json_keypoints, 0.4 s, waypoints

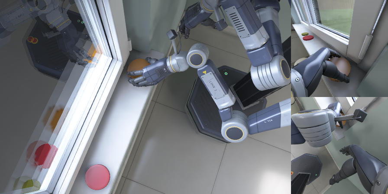R 307 -200 121, -40 14 -91, 85 -31 -42, 96, tips 15 -12 123, 21 106 124, 4 106 125, -13 107 122, -28 104 102. L 556 -189 41, 32 -55 -77, -93 -35 -13, 84, tips 18 2 126, 21 -92 128, 3 -103 125, -13 -102 121, -28 -97 106. Camera 680 142 970, -10 -23 -97, -92 40 0
{"right": {"points": [354.8, -217.1, 230.2, 257.7, -181.8, 146.0, 356.5, -217.7, 96.9], "thumb": [14.9, -12.0, 123.1], "index": [21.1, 105.7, 124.2], "middle": [3.9, 106.3, 125.3], "ring": [-12.5, 106.7, 121.6], "little": [-28.1, 104.4, 102.2]}, "left": {"points": [517.6, -122.3, 133.5, 507.4, -206.7, 34.1, 604.0, -170.6, 48.0], "thumb": [18.5, 1.5, 126.1], "index": [20.8, -91.8, 127.7], "middle": [3.2, -103.4, 125.1], "ring": [-12.6, -101.8, 121.1], "little": [-27.8, -96.8, 106.2]}}

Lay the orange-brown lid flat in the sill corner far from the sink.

{"right": {"points": [353.9, -215.6, 231.0, 257.6, -181.1, 145.5, 357.2, -216.6, 97.7]}, "left": {"points": [514.5, -124.9, 111.5, 511.4, -206.6, 13.2, 593.3, -176.2, 24.9], "thumb": [17.4, -11.2, 128.0], "index": [20.7, -91.4, 127.7], "middle": [3.9, -94.5, 125.7], "ring": [-12.4, -99.2, 121.7], "little": [-27.8, -96.9, 106.5]}}
